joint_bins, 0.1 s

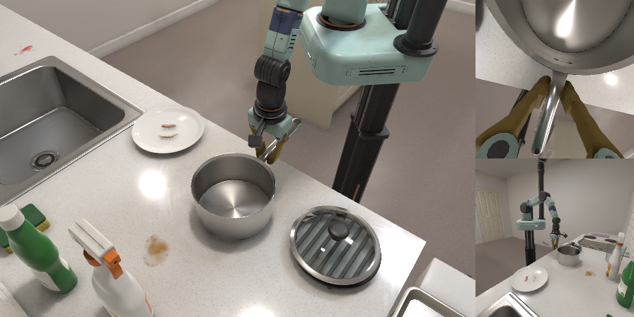R joints -49 59 97 0 25 3, 262 234 80, -1 -1 -100, 72 -69 0, 13. Torso joints 938. Camera 378 806 666, -6 -69 -72, -100 9 -1

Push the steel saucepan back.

126 130 124 128 130 131 116 128
